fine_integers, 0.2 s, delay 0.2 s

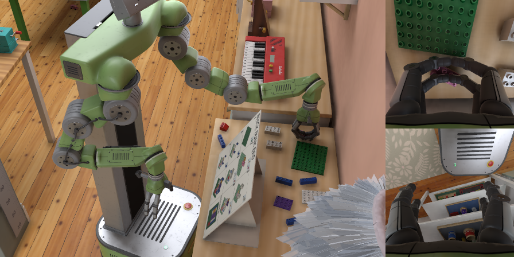R 159 -166 648, 0 0 -100, 0 100 0, 126, tips 18 -74 147, 18 74 147, -18 74 147, -18 -74 147. L 614 317 729, 5 -18 -98, -98 -22 -1, 0, tips 18 8 130, 18 -4 130, -18 -7 130, -18 6 128. Base. Camera 767 -1161 2109, -30 67 -68, 92 40 -2
15890,-16558,64831,5,31381,-4,12610,1842,-7387,14666,1842,7367,14672,-1842,7367,14672,-1842,-7369,14671,61409,31702,72938,23577,-18888,2325,0,1842,845,13039,1842,-443,13016,-1842,-711,12986,-1842,554,12838,0,0,0

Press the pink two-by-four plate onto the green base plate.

15915,-16556,64828,5,31383,-4,12610,1842,-7381,14668,1842,7362,14674,-1842,7362,14674,-1842,-7362,14674,61336,31607,73826,23637,-19094,1836,0,1842,1346,13040,1842,-991,13017,-1842,-1312,12978,-1842,1355,13037,-14,-3,0
